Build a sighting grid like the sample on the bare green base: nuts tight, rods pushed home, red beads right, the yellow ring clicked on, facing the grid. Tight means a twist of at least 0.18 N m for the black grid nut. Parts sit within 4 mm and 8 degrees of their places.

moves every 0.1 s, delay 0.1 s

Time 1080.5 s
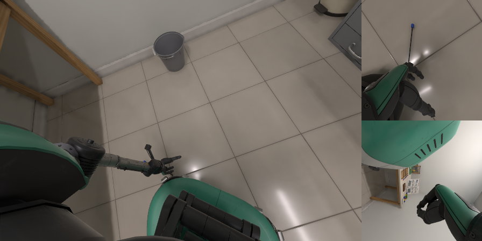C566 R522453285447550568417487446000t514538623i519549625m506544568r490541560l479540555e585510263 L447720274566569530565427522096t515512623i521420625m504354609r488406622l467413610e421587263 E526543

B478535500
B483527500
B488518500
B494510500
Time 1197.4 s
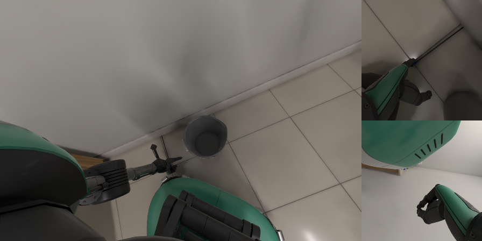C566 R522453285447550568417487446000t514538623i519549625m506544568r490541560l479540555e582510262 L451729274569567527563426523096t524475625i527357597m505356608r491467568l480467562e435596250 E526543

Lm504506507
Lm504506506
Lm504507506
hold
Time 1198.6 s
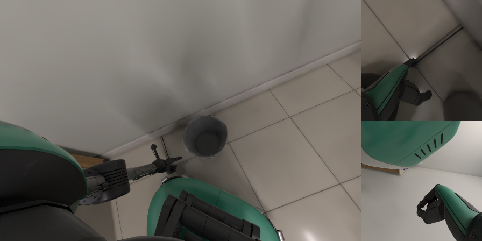C566 R522453285447550568417487446000t514538623i519549625m506544568r490541560l479540555e582510262 L451729274569567527563426523096t524475625i527357597m504357610r491467568l480467562e435596250 E526543

Lm506506507
hold
Ri500501500 Lm506510508
Lm506511508
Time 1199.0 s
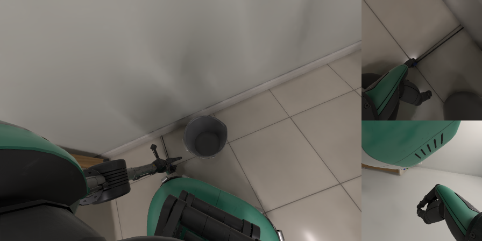C566 R522453285447550568417487446000t514538623i519549625m506544568r490541560l479540555e582510262 L451729274569567527563426523096t524475625i527357597m504359613r491467568l480467562e435596250 E526543

Lm506510506
Lm506502500
Lm506494494
hold
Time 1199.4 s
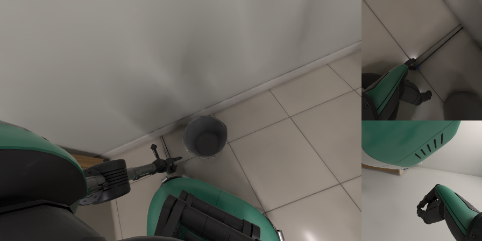C566 R522453285447550568417487446000t514538623i519549625m506544568r490541560l479540555e582510262 L451729274569567527563426523096t524475625i527357597m505370621r491467568l480467562e435596250 E526543

Lm505490492
Lm505488490
Ri499502500 Lm505487489
Lm505492493
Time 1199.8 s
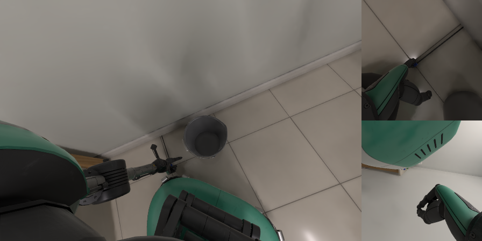C566 R522453285447550568417487446000t514538623i519549625m506544568r490541560l479540555e582510262 L451729274569567527563426523096t524475625i527357597m504358612r491467568l480467562e435596250 E526543

Lm504500501
Ri500502500 Lm504507508
hold
hold
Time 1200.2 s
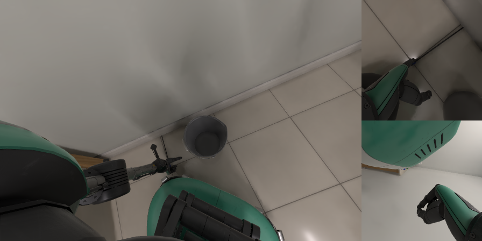C566 R522453285447550568417487446000t514538623i518549625m506544568r490541560l479540555e582510262 L451729274569567527563426523096t524475625i527357597m504353608r491467568l480467562e435596250 E526543

hold
hold
hold
Rt501502499
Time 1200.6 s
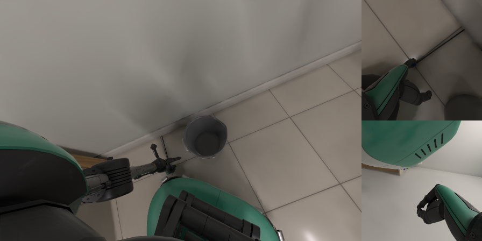C566 R523454285447550568417487446000t514538623i518549625m506544568r490541560l479540555e582511262 L449730274566570526566429524096t524475625i527357597m502358613r491467568l480467562e437596251 E526543

Ri500503500
Ri500503500
Ri500503500
hold
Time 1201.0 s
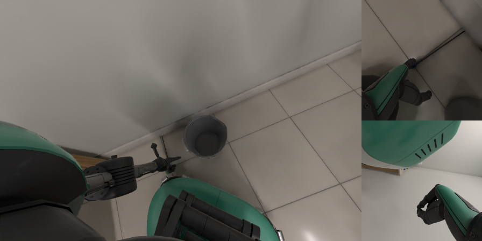C566 R523454285447550568417487446000t514538623i518549625m506544568r490541560l479540555e582511262 L449730275565572526567430525096t524475625i527357597m500361615r491467568l480467562e440596252 E526543

Ri500502500
hold
hold
L507494498504503493500
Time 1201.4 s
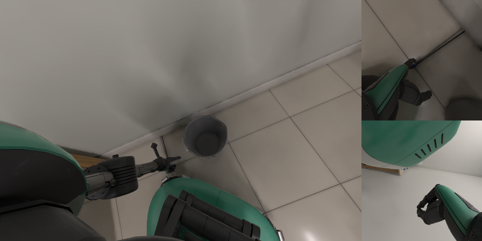C566 R523454285447550568417487446000t514538623i518549625m506544568r490541560l479540555e582511262 L449730275564572526568431525096t524475625i527357597m499361615r491467568l480467562e440596253 E526543

L505492498503504493500
L505491499503503492500
L505489499502502493500
L504488502501502495500
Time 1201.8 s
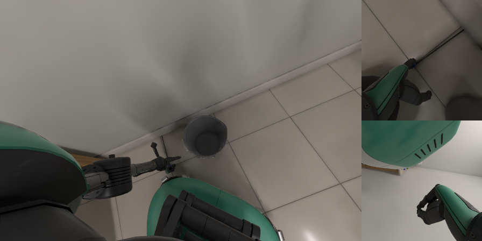C566 R522453285447550568417487446000t514538623i518548625m506544568r490541560l479540555e582510262 L449729274567570524566429524096t524475625i527357597m500359614r491467568l480467562e436595252 E526543

L502487503499501496500
L501488505498501497500
L499489505497500498500
L499490505497500498500
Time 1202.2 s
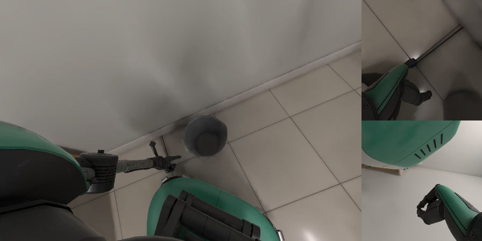C566 R522453285447550568417487446000t514538623i518548625m506544568r490541560l479540555e582510262 L450726275570568522562426527096t524475625i527357597m502359614r491467568l480467562e426592256 E526543

L498491504498500498500
Rt501503500 L499493504499501499500
L499496503499501499500m505502502
L500498503m504503503
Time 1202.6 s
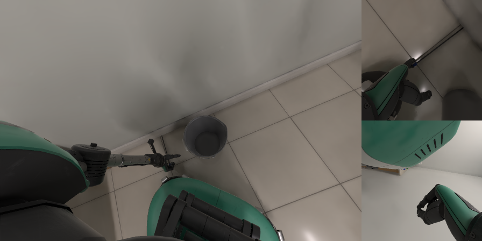C566 R522453285447550568417487446000t514537623i518548625m506544568r490541560l479540555e582510262 L450723276571567520560426531096t524475625i527357597m503359614r491467568l480467562e421589260 E526543

Rt501503499 Lm505503503
Lm504504503
Lm504504503
Lm504504503
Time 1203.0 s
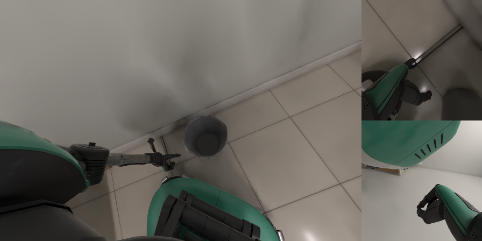C566 R522453285447550568417487446000t514538623i518549625m506544568r490541560l479540555e582510262 L450722276572567519560426531096t524475625i527357597m504362617r491467568l480467562e421589260 E526543

hold
hold
hold
L497500501500499501500
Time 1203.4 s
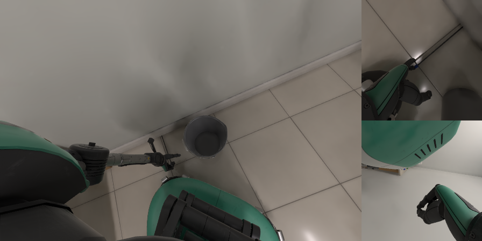C566 R522453285447550568417487446000t514538623i518549625m506544568r490541560l479540555e582510262 L450722276572567519560426531096t524475625i527357597m504366620r491467568l480467562e421589260 E526543

L495500501500498501500
L494500502500498501500
L493501502500498501500
L493501502499497501500
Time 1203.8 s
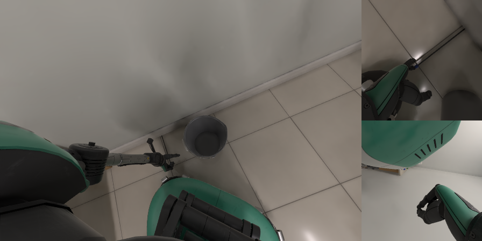C566 R522453285447550568417487446000t514538623i518549625m506544568r490541560l479540555e582510262 L449722276571567520560427533096t524475625i527357597m504366620r491467568l480467562e421589260 E526543

L493501502499497501500
Ri500503500 L493500502500497501500
Ri500503500 L494500502500498501500
hold
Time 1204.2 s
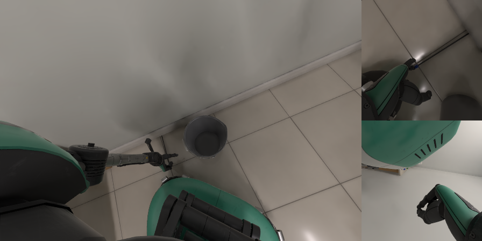C566 R522453285447550568417487446000t514538623i518549625m506544568r490541560l479540555e582510262 L447723277569568522559428538096t524475625i527357597m503366620r491467568l480467562e421589259 E526543

Ri500502500
hold
hold
Lm502503501
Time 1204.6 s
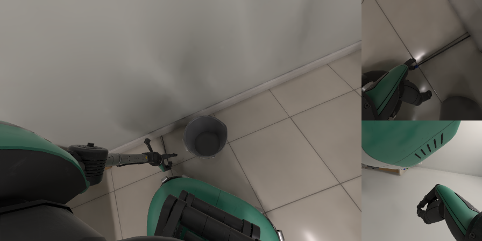C566 R522453285447550568417487446000t514538623i519549625m506544568r490541560l479540555e582510262 L446723277569569523558429539096t524475625i527357597m503365620r491467568l480467562e420589259 E526543

hold
hold
hold
Lm503501501
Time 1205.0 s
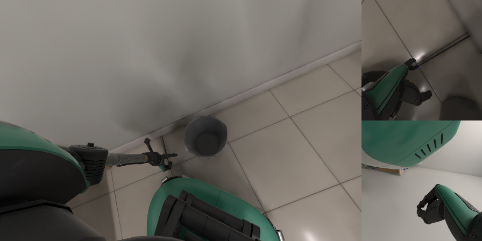C566 R522453285447550568417487446000t514538623i519549625m506544568r490541560l479540555e582510262 L446723277569569523558429539096t524475625i527357597m502368620r491467568l480467562e421589259 E526543

Lm503502501
hold
Lm503502500
hold
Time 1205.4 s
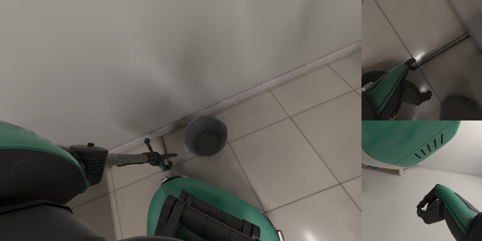C566 R522453285447550568417487446000t514538623i519549625m506544568r490541560l479540555e582510262 L446723277569569523559429539096t524475625i527357597m501369621r491467568l480467562e421589259 E526543

Lm503501500
Lm502502501
Lm502502501
Lm503506502
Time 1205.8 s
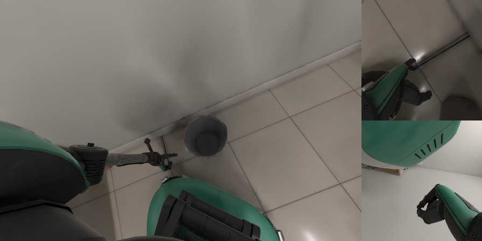C566 R522453285447550568417487446000t514538623i519549625m506544568r490541560l479540555e582510262 L446723277569569523559429539096t524475625i527357597m501370620r491467568l480467562e421589259 E526543

Lm503510504
hold
hold
hold
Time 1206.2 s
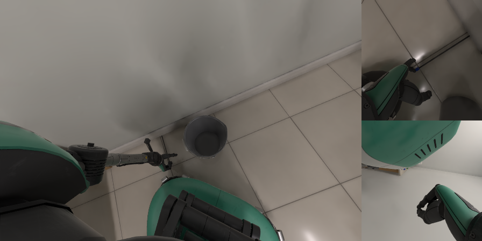C566 R522453285447550568417487446000t514538623i519549625m506544568r490541560l479540555e582510262 L446723277569569523559429539092t524475625i527357597m501378624r491467568l480467562e421589259 E526543

hold
hold
hold
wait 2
Lm503509502
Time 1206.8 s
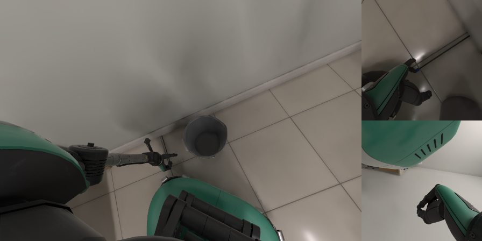C566 R522453285447550568417487446000t514538623i519549625m506544568r490541560l479540555e582510262 L446723277569569523559429539091t524475625i527357597m501380624r491467568l480467562e421589259 E526543

Lm503510502
Lm503508502
hold
hold
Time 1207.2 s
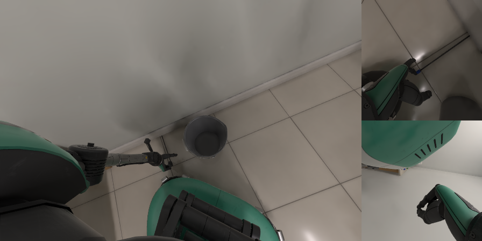C566 R522453285447550568417487446000t514538623i519549625m506544568r490541560l479540555e582510262 L446723277569569523559429539087t524475625i527357597m501389626r491467568l480467562e421589259 E526543

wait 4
Lm503508500
Lm503510501
hold
hold
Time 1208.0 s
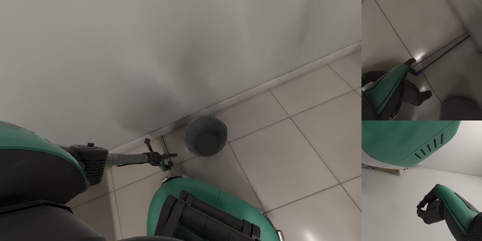C566 R522453285447550568417487446000t514538623i519549625m506544568r490541560l479540555e582510262 L446723277569569523559429539084t524475625i527357597m502395627r491467568l480467562e421589259 E526543

hold
Lm502501500
hold
hold
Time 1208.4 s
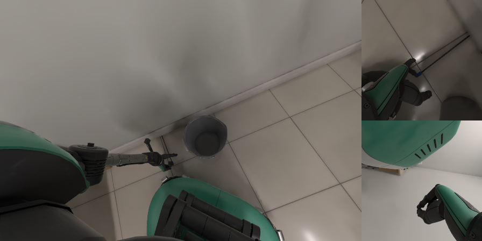C566 R522453285447550568417487446000t514538623i519549625m506544568r490541560l479540555e582510262 L446723277569569523559429539082t524475625i527357597m502399628r491467568l480467562e421589259 E526543

hold
Lm503505499
hold
Lm503504499
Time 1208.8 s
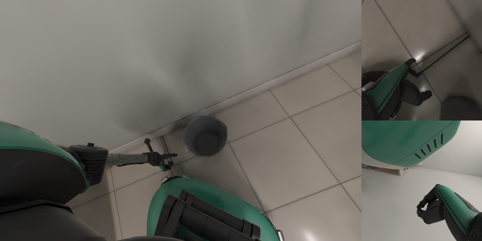C566 R522453285447550568417487446000t514538623i519549625m506544568r490541560l479540555e582510262 L446723277569569523559429539081t524475625i527357597m502401627r491467568l480467562e421589259 E526543

hold
hold
hold
hold
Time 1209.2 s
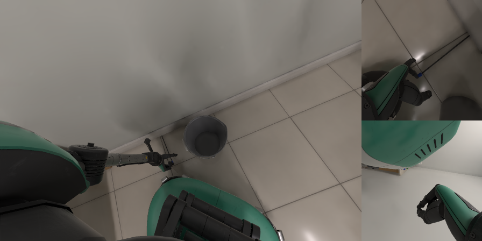C566 R522453285447550568417487446000t514538623i519549625m506544568r490541560l479540555e582510262 L446723277569569523559429539079t524475625i527357597m503405626r491467568l480467562e421589259 E526543

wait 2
L497500501499500501500
L496500501497501502500
L495500501496501503500
L495500502496501503500
L494500501496502503500e505498509
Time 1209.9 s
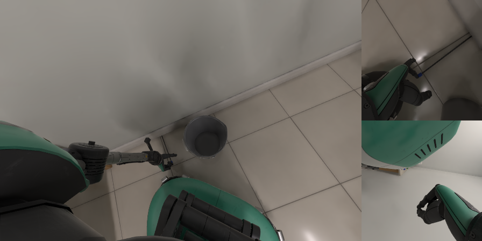C566 R522453285447550568417487446000t514538623i519549625m506544568r490541560l479540555e582510262 L445723276568571520560432541079t524475625i527357597m503405626r491467568l480467562e421589261 E526543

L495500501496502503500
L495500502496502503500
L495500501496501503500
L494500501496501503500
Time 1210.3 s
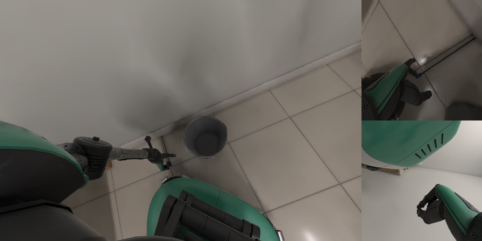C566 R522454285447550568417487446000t514538623i519549625m506544568r490541560l479540555e582511262 L443723276565575514563437544079t524475625i527357597m503405626r491467568l480467562e423589264 E526543

L494500501496502503500
L495500502496502503500m502501499
L495500502496502503500
L494500501496501503500
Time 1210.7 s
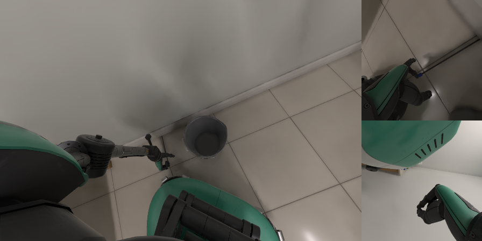C566 R523454285447550568417487446000t514538623i519549625m506544568r490541560l479540555e582511262 L441724276562578508567442547079t524475625i527357597m503405626r491467568l480467562e424589265 E526543

L495500501496501503500m502501500
hold
L499500502
Lm502501500
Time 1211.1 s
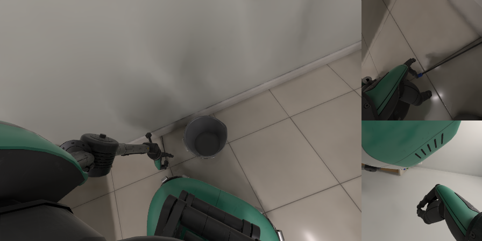C566 R523454285447550568417487446000t514538623i519549625m506544568r490541560l479540555e582511262 L439724275560580502569447549079t524475625i527357597m504405625r491467568l480467562e427589266 E526543

Ri499502500
Li499506507m501509499
Li498505506m501516499
Li498505506
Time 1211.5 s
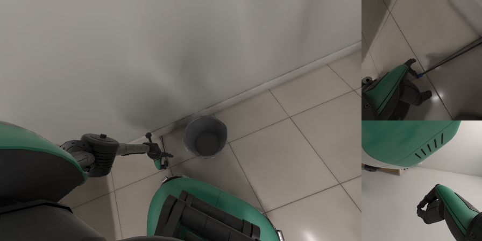C566 R523454285447550568417487446000t514538623i518549625m506544568r490541560l479540555e582511262 L439724275560580502569447550075t524475625i526359600m503409625r491467568l480467562e427590266 E526543

Ri500502500 Li498506506
Ri500502500 Li499507507
Ri500502500 Li499508507
Ri500502500 Li499509507m501501500
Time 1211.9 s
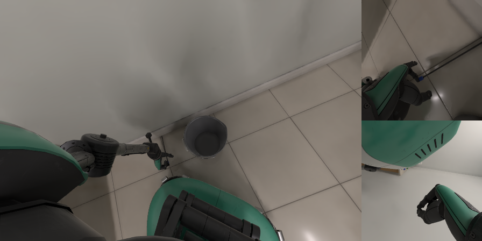C566 R523454285447550568417487446000t514538623i518549625m506544568r490541560l479540555e582511262 L439724275560580502569447550066t524475625i524367608m503420624r491467568l480467562e427590266 E526543

Ri500502500 Li499511508
Ri500502500 Li499509506
Ri500502500 Li499506504
Ri500502500
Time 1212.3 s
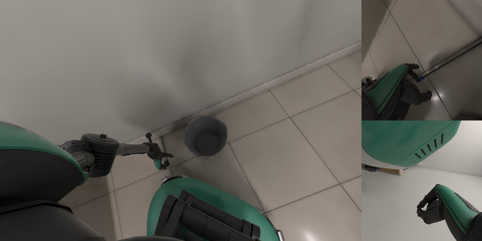C566 R523454285447550568417487446000t514538623i518549625m506544568r490541560l479540555e582511262 L439724275560580502569447549060t524475625i523378616m503421624r491467568l480467562e427590266 E526543

Ri500502500
Ri500502500
Ri500502500 Li499507504m501509500
Ri500502500 Li499517507m501509502
Ri500502500 Li499516507
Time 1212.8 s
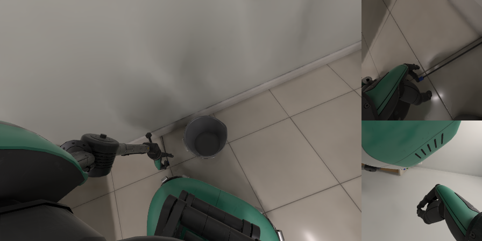C566 R523454285447550568417487446000t514538623i518549625m506544568r490541560l479540555e582511262 L439724275560580502569447549059t524475625i522381618m503422625r491467568l480467562e427590266 E526543

Ri500502500 Li499509503
Ri500502500 Li500498499
Ri500502500
Ri500502500
Ri500502500
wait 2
Li501494498m501511498
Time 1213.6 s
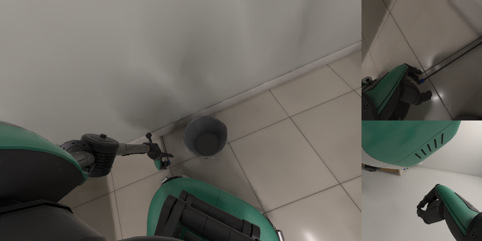C566 R523454285447550568417487446000t514538623i518549625m506544568r490541560l479540555e582511262 L439724275560580502569447549046t524475625i521398625m503429626r491467568l480467562e427590266 E526543

Lm501512497
Li500496498
Li500499500m501504499
hold
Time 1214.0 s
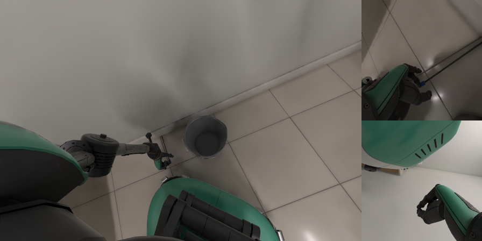C566 R523454285447550568417487446000t514538623i518549625m506544568r490541560l479540555e582511262 L439724275560580502569447549042t524475625i522395624m504441624r491467568l480467562e427590266 E526543

Li500498499
Li500501500
Li500503501
Li500506501
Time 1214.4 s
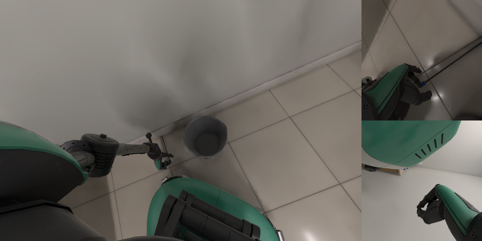C566 R523454285447550568417487446000t514538623i518549625m506544568r490541560l479540555e582511262 L439724275560580502569447549041t524475625i522395624m504441624r491467568l480467562e427590266 E526543

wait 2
Li500502500
Li500503500
hold
Li500503500
Li500504500
hold
Lt496492500i500505500
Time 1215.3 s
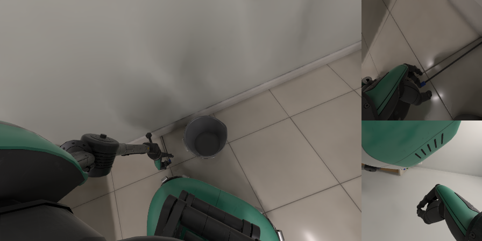C566 R523454285447550568417487446000t514538623i518549625m506544568r490541560l479540555e582511262 L439724275560580502569447549036t524475625i521406625m504441624r491467568l480467562e427590266 E526543

Lt495493500i500506501
Lt496493500i500506500
Lt499492499i500506500
Li500506500
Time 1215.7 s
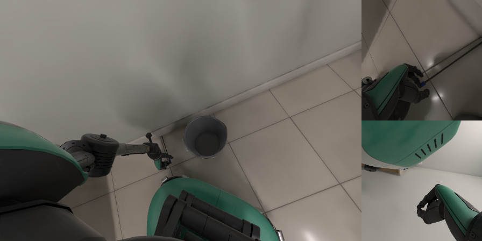C566 R523454285447550568417487446000t514538623i518549625m506544568r490541560l479540555e582511262 L439724275560580502569447549025t520468625i521413626m504441624r491467568l480467562e427590266 E526543

Li500506500
Li500506500
Li500506500
hold
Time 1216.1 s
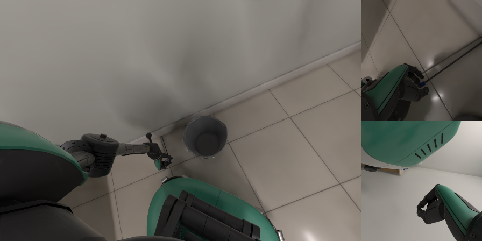C566 R523454285447550568417487446000t514538623i518549625m506544568r490541560l479540555e582511262 L439724275560580502569447549016t520462624i521420625m504441624r491467568l480467562e427590266 E526543

Li500503500
hold
Lt500501501
hold
Lm500502499
Lm500501499
Lm500499499
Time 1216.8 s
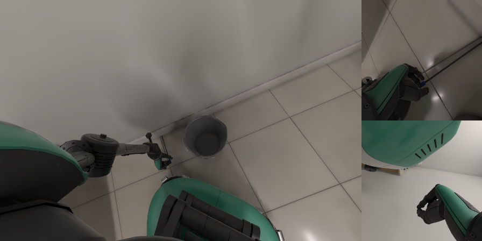C566 R523454285447550568417487446000t514538623i518549625m506544568r490541560l479540555e582511262 L439724275560580502569447549015t520463625i521423626m504442624r491467568l480467562e427590266 E526543

Lm501497500
Lm501496501
Lm501495502
hold
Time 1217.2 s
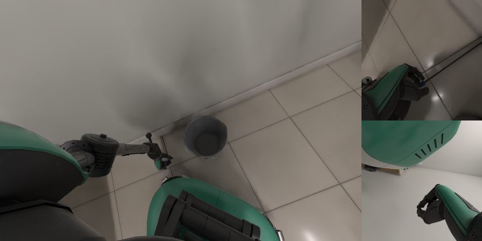C566 R523454285447550568417487446000t514538623i518549625m506544568r490541560l479540555e582511262 L439724275560580502569447549016t520463625i521423626m504441623r491467568l480467562e427590266 E526543

Lm501498501
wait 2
Lt500496499
hold
Lt500497499
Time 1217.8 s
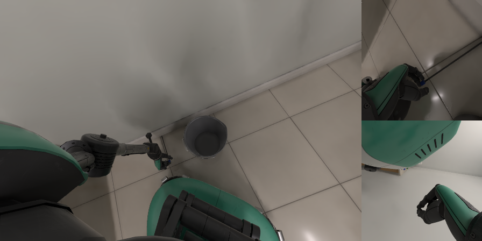C566 R523454285447550568417487446000t514538623i518549625m506544568r490541560l479540555e582511262 L439724275560580502569447549016t520461625i521423626m505438624r491467568l480467562e427590266 E526543

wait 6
Ri500502500 Lt502487495i501503501
hold
Lt502487494
Lt501491495i500503500
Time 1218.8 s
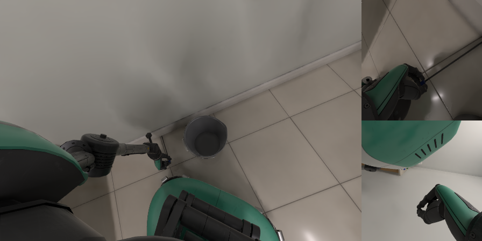C566 R523454285447550568417487446000t514538623i519549625m506544568r490541560l479540555e582511262 L439724275560580502569447549004t522451621i522425626m505438624r491467568l480467562e427590266 E526543

Lt501489494i500503500
Lt501488493m500501500
Lt502488492
Lt502489493m500502499
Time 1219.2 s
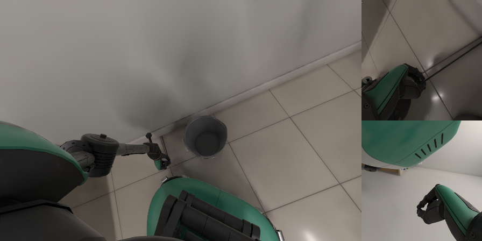C566 R523454285447550568417487446000t514538623i519549625m506544568r490541560l479540555e582511262 L439724275560580502569447549000t523444617i522424627m505436625r491467568l480467562e427590266 E526543

Lt501490494
Lt501492496m501503499
hold
hold
